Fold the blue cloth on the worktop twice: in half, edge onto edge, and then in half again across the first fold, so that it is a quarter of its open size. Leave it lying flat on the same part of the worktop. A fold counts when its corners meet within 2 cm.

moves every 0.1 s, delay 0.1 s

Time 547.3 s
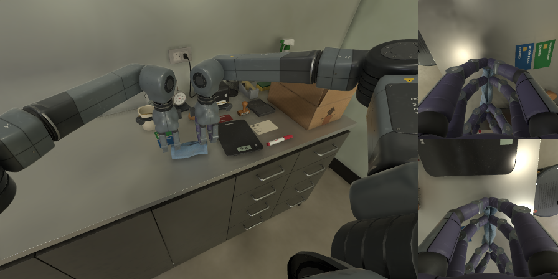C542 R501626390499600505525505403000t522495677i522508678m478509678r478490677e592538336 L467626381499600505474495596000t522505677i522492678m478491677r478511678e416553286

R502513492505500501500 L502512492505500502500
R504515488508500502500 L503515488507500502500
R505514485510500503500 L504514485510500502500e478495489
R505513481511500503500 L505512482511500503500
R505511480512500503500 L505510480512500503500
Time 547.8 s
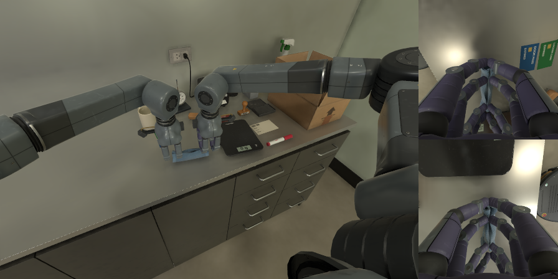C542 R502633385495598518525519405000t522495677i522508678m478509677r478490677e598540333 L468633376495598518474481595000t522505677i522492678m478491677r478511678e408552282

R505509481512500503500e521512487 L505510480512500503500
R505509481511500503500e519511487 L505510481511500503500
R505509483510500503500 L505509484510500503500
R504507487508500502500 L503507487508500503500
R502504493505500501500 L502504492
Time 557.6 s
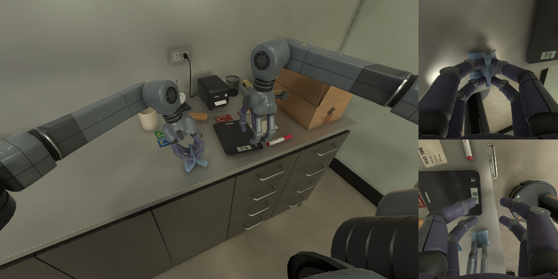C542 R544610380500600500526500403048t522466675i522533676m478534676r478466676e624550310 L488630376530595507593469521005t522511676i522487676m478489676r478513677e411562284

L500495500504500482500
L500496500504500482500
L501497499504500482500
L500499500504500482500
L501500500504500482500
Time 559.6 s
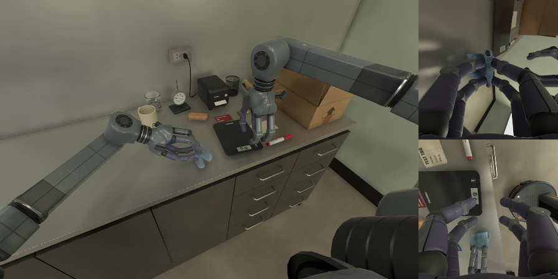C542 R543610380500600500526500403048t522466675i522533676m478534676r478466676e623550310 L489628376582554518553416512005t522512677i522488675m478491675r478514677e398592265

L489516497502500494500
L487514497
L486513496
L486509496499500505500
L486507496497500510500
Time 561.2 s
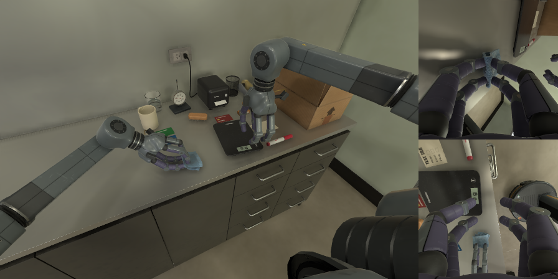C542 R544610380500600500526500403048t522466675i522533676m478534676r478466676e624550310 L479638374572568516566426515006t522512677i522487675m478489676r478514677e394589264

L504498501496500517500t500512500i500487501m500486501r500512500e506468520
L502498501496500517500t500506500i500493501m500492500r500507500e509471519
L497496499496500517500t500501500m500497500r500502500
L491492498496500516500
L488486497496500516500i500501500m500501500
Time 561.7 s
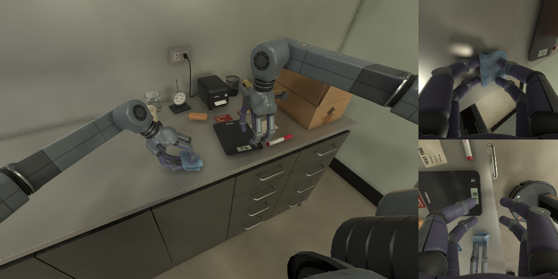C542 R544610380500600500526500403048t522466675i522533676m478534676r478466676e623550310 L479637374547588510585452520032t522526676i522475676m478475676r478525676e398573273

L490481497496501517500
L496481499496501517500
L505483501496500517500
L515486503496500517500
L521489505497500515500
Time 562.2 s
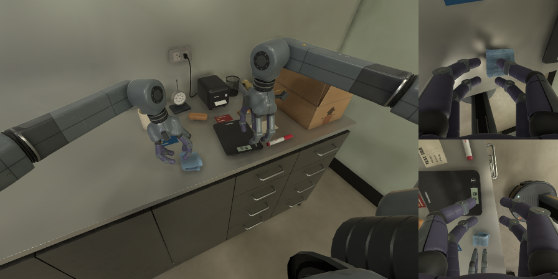C542 R544610380500600500526500403048t522466675i522533676m478534676r478466676e624550310 L475629373518598504596482522030t522525676i522475676m478475676r478525676e406558281

L521494504498500511500
L516497503499500507500
L508499502499500503500
hold
hold
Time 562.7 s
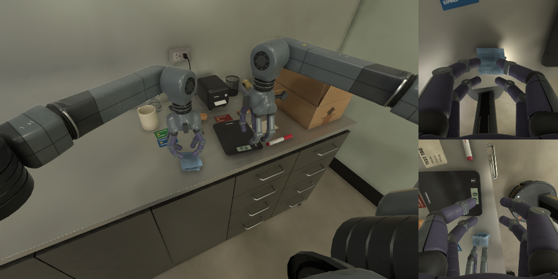C542 R543610380500600500526500403048t522466675i522533676m478534676r478466676e623550310 L483626375500600500598500522030t522525676i522475676m478475676r478525676e422552288

hold
R492503499498503499500t500503500i500496500m500496500r500504500 L495496498t500505500i500495500m500495500r500505500
R483506498497506498500t500511500i500489500m500488500r500512500 L488492497t500513500i500487500m500487500r500513500
R474509498495508498500i500489500r500512500e482484520 L481489497t500521500i500479500m500479500r500521500
R468511497494510498500t500511500i500489500m500488500r500512500 L476488496t500517500i500482500m500482500r500518500
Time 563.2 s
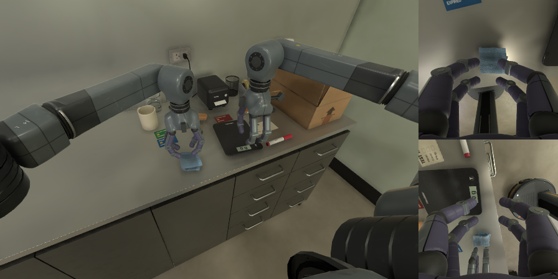C542 R540612379501600497522497402040t522470675i522530676m478530676r478470676e620549314 L480624374500600500598500522040t522530676i522471676m478471676r478529676e419551288

R466512498494511498500t500502500i500496499m500496499r500504499 L473486496
R466516496493512498500t500505498i500492497m500491497r500509497 L471486497
R466517497493512499500t500499500i500499500m500499500r500501500 L469487498
R466517497493512499500t500504499i500495499m500495499r500506499 L468489499
R466518497493511500500t500506499i500492498m500491498r500509498 L468490500
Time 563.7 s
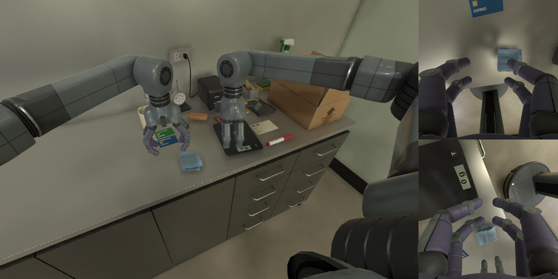C542 R522620378503599484500484401018t522481674i522518674m478517674r478483674e606541328 L466617372500600500598500522074t522547676i522454676m478454676r478547676e409548283

R467518497493511500500t500498501i500502501m500501501r500499501 L469491500
R471518497494510501500t500501500i500498500m500497499r500503499 L473493501
R475516498495509501500t500498501i500505502m500506502r500494502 L477495501
R481513498496507501500t500501501e484501508 L481496501
R486509498497505501500 L487497501
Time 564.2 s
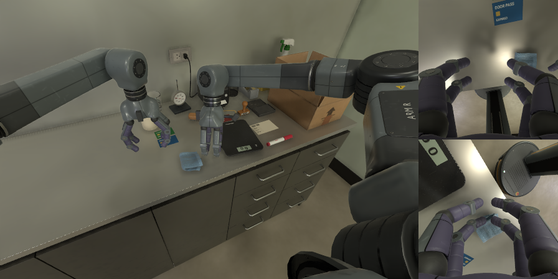C542 R505629376500596471481471406014t522482675i522516674m478514674r478486674e591543337 L450613373500600500598500522074t522547676i522453676m478453676r478547676e402547279

R493504499i500501501 L493499500
hold
hold
hold
R498503499499500500500
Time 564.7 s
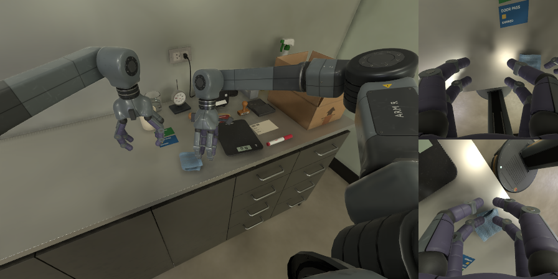C542 R501632375498595468477468408017t522482676i522518676m478518676r478482676e588543339 L446612373500600500598500522074t522547676i522453676m478453676r478547676e400546278

R495507499
R495511499499500500500
R496513498499500501500
R498512499
R500510500
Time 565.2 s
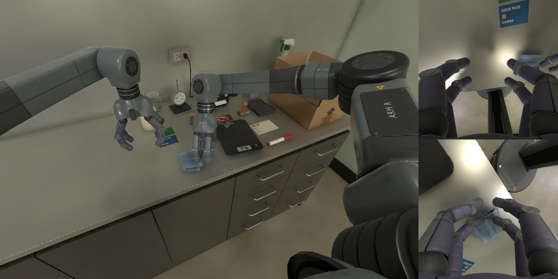C542 R499636375497594466477467409017t522482676i522518676m478518676r478482676e586544340 L447612373500600500598500522074t522547676i522453676m478453676r478547676e401546278

R500508500
R500505499
R501503499
Rr500497501
Rr500497502
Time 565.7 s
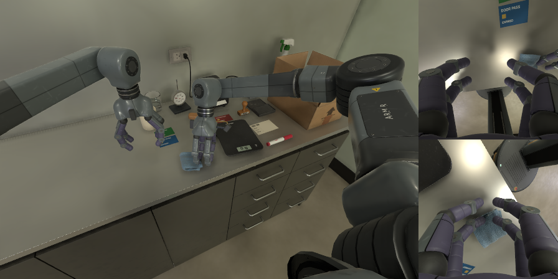C542 R499639375497594467477467408017t522482676i522518676m478518676r478484675e585546341 L447612373500600500598500522074t522547676i522453676m478453676r478547676e401546278

Rr500496502
R500502500500500499500t500495500i500504500m500504500r500491502
R500502501502497499500t500493500i500506500m500508500r500487502
R500502502505494498500m500508500r500485502
R499502503506492498500m500507501r500485503
R498501503506492499500r500489502
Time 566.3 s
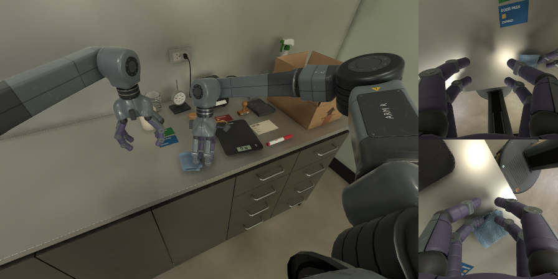C542 R499640376499595470481470406028t522476676i522523676m478524675r478477676e585545341 L446612373500600500598500522074t522547676i522453676m478453676r478547676e400546278

R499501503505494499500m500503501
R500501502504496499500
Rm500501500
Rr500495501
Rm500499500
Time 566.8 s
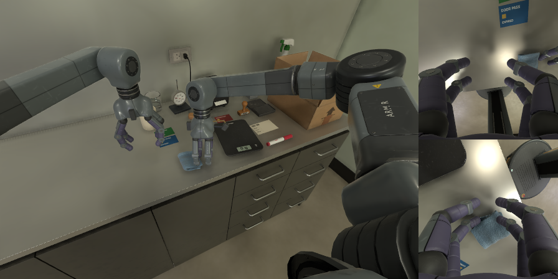C542 R499640377503598478490478403030t522475676i522524676m478527676r478472676e584543341 L446612373500600500598500522074t522547676i522453676m478453676r478547676e400546278

Rr500496501
R501500500r500497502
R502496500
R503491501m500499500r500498501
R507489502501499500500m500499500r500500501
R512489503r500504499
R513492503m500499500r500505499
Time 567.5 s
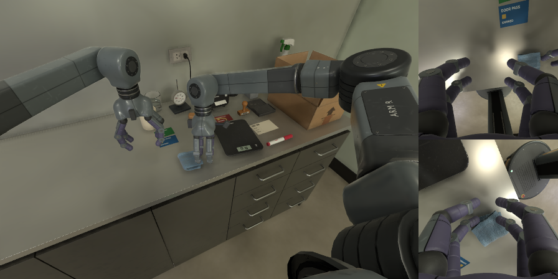C542 R500637377503598479490479403030t522475676i522524676m478526676r478470677e586543340 L447612373500600500598500522074t522547676i522453676m478453676r478547676e401546278

R510496502500500499500
R505499501r500502499
hold
hold
hold
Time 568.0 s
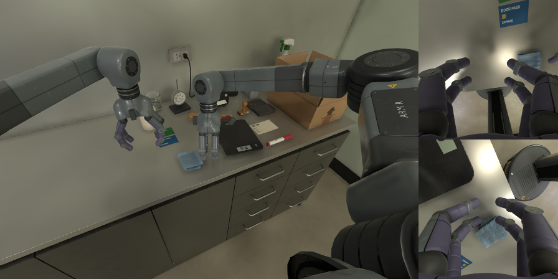C542 R505635378503598479491479403030t522475676i522524676m478525676r478475676e589542338 L447612373500600500598500522074t522547676i522453676m478453676r478547676e401546278

R495499498502501500500
R489500497503501499500
R486502496503501498500
R486506497503502498500e487495505
R491510498
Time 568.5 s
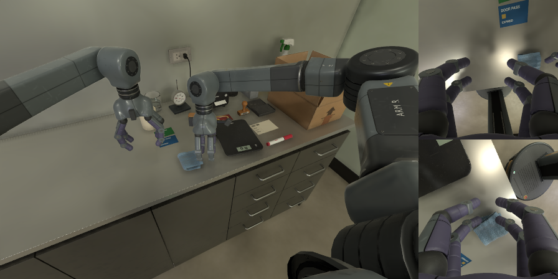C542 R501635378505598482489483402030t522475676i522524676m478525676r478475676e587542339 L446612373500600500598500522074t522547676i522453676m478453676r478547676e400546278

R497512499
R502512500
R501507500
R500504500
hold
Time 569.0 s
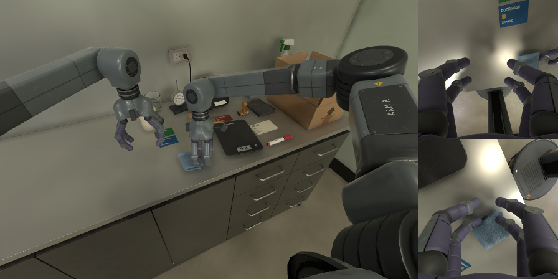C542 R499640377505599484488484402030t522475676i522524676m478525676r478476676e584542341 L446613373500600500598500522074t522547676i522453676m478453676r478547676e400546278

hold
hold
R501502498501497500500t500494500i500506500m500506500r500493500
R501502497502494500500m500507500r500491500
R502502497502493499500m500508501r500491501
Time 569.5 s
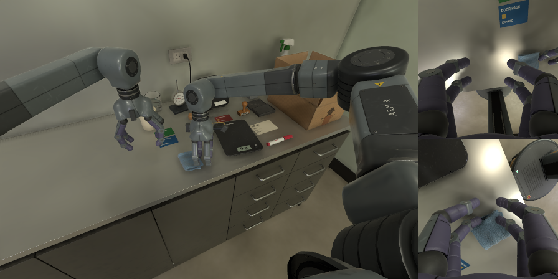C542 R499640377505599485491485402035t522472676i522527676m478526675r478474675e585542340 L446613373500600500598500522074t522547676i522453676m478453676r478547676e400546278

R502501497502493499500m500508501r500492501
R502501498501495499500i500501500m500508501
R501502499500497500500
R501502499m500507502
Rr500496501
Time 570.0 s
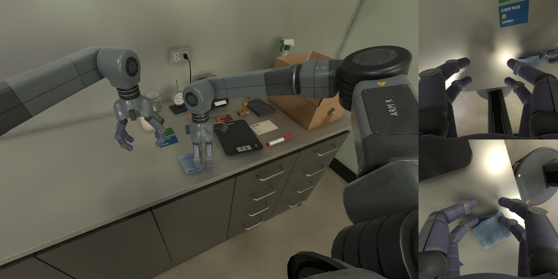C542 R499640377506599488500488401041t522469676i522530676m478530675r478469675e585542340 L446612373500600500598500522074t522547676i522453676m478453676r478547676e400546278

hold
R501501499500500499500
Rr500497501
R500502500500497499500m500503501
R499502501500495499500r500498501
R499502500500495500500m500502501
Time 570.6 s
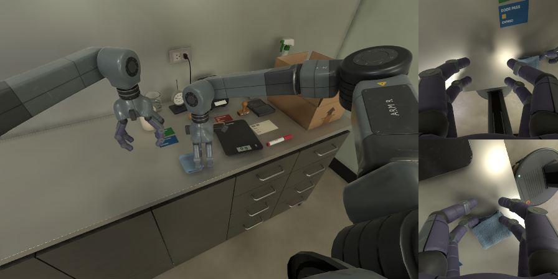C542 R499640376507599488501488401041t522469676i522530676m478532676r478468676e585542340 L447612373500600500598500522074t522547676i522453676m478453676r478547676e400546278

R499501500500495500500
R500498501501496499500m500501501r500498502
R500493501501498500500
R498488502502497501500m500500501r500500501
R496484504503495502500m500499500r500503499
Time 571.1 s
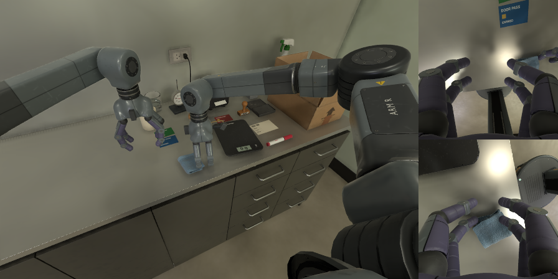C542 R499639377508599489508488401042t522469676i522530676m478533677r478466677e585541340 L447613373500600500598500522074t522547676i522453676m478453676r478547676e401546278

R493485506505493504500m500498499
R491488507506492505500m500498499
R492491507505492504500m500498499
R493494505504494503500
R496498503502497502500
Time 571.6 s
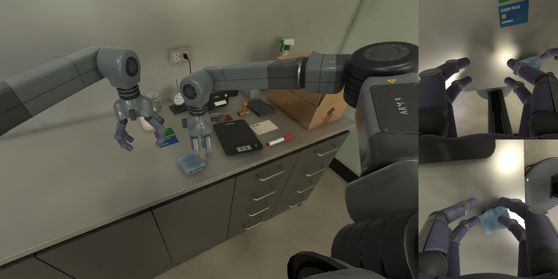C542 R495632380502600498522498402042t522469676i522530676m478531676r478469676e587539339 L446612373500600500598500522074t522547676i522453676m478453676r478547676e400546278

hold
R500500500
hold
R501499500t500496500i500504500m500504500r500496500 L501500500t500496500i500504500m500504500r500496500
R505498501500498500500t500488500i500513500m500512500r500488500 L507502503t500488500i500512500m500512500r500488500
R510496503500497500500t500487500i500514500m500513500r500487500 L516504506501500501500t500488500i500512500
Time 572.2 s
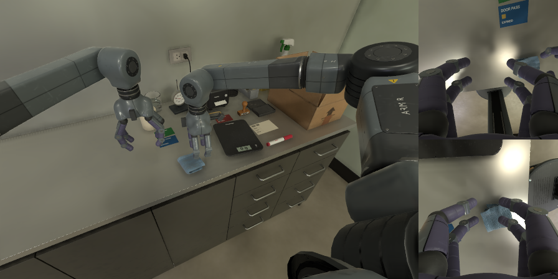C542 R494631381500600500525500403046t522467676i522532676m478532676r478467676e588539339 L447613373500600500598500522071t522545676i522455676m478455676r478545676e401546278

R515495504500496500500m500510500 L524507509501500502500t500488500i500512500m500512500r500488500
R519494505500495500500e513498493 L529509511501501502500t500488500i500512500m500512500r500488500
R522493507500495500500e515498492 L532512513502501502500t500488500i500512500m500512500r500488500
R523492508500495500500 L533513513502501503500t500497500i500507500m500507500r500493500
R524492509500495500500 L533515513t500497499i500506498m500506499r500494499
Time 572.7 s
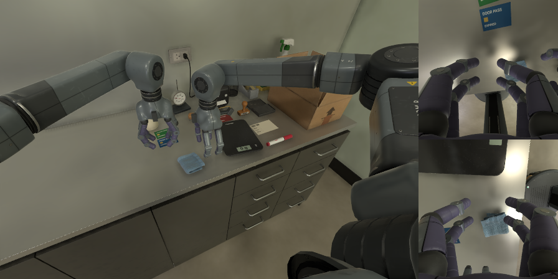C542 R504628384500600500533500406069t522456676i522544676m478544676r478456676e594539335 L461618379497600502598503521032t522525676i522474676m478474676r478527676e411548284

R525493510500495500500 L533516513502500502500t500497500i500503500m500503500r500497500
R523493512500496500500 L532518513502500502500t500497499i500504499m500504499r500496499
R521494512500497499500 L531518512502501502500t500494498i500509497m500509497r500491497
R518496510 L527517510502501502500t500499500i500501500m500501500r500499500
R515497509500499500500 L523515509502500502500t500496500i500506499m500506499r500494499
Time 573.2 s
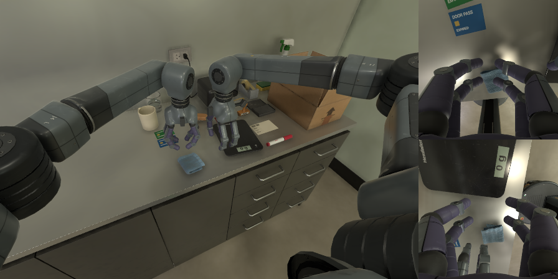C542 R517625390500600500540500408069t522456676i522544676m478544676r478456676e602541331 L479627386493600503598506520019t522520674i522482674m478482674r478519674e431552291

R511497508 L518513507t500502501i500498501m500498501r500502501
R508498506 L514509505501500501500t500497499i500506499m500506499r500494499
R504499503 L507505503t500502501i500496502m500496502r500504502
hold
hold
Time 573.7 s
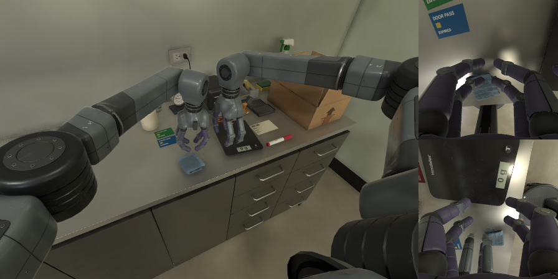C542 R521624393499600500541500409069t522456676i522544676m478544676r478456676e604542329 L486633389490599505597508521018t522520675i522483675m478482675r478518675e444556292

hold
Li500499500m500499500
L500500499
L501503497
L501508494
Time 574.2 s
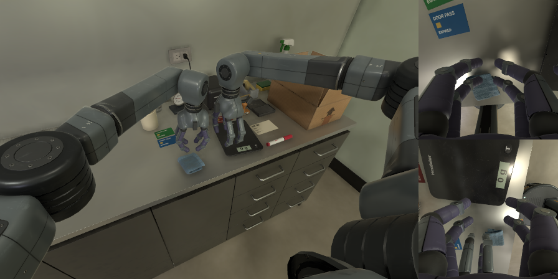C542 R521624393500600500541500409069t522456676i522544676m478544676r478456676e604542329 L486633389491599505598508520023t522521676i522479676m478479676r478521676e444556292

L501512493
L501513494
L501513497
L500512498
L500509499
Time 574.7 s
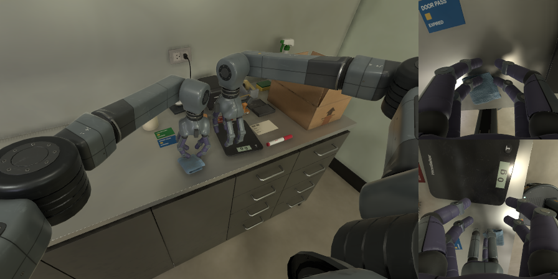C542 R521624393500600500541500409069t522456676i522544676m478544676r478456676e604542329 L487639386491599505598508520023t522521676i522479676m478479676r478521676e441558292

L500505500
L500503500
hold
hold
R500500500 L499502500500499502500t500496500i500504500m500503500r500496500
L497502500500498503500t500495500i500505500m500504500r500495500
